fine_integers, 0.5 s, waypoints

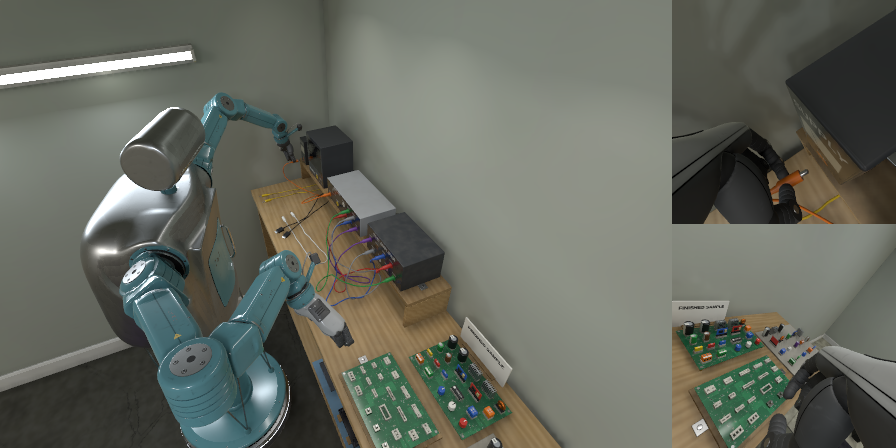R 436 -300 1023, 17 12 -98, 58 -82 0, 11, tips 17 28 106, 18 66 108, 7 43 74. L 370 711 941, 31 -34 -89, 24 -88 42, 0, tips 17 -35 106, 19 -56 108, 7 -45 62. Base. Camera 397 -780 1743, 8 78 -62, 99 -14 -4
43620,-29975,102251,-29195,-9244,-3095,1113,1723,2842,10650,1751,6561,10752,667,4348,7354,37016,71073,94063,26852,4203,3688,13,1703,-3546,10611,1946,-5577,10797,650,-4542,6219,0,0,0

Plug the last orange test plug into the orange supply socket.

43630,-29975,102248,-29195,-9244,-3098,1159,1665,2821,10591,1768,6619,10767,668,4327,7324,39004,71639,94194,26732,5495,3269,21,1848,-4505,10160,2001,-4672,10264,651,-4539,6159,1,-2,0
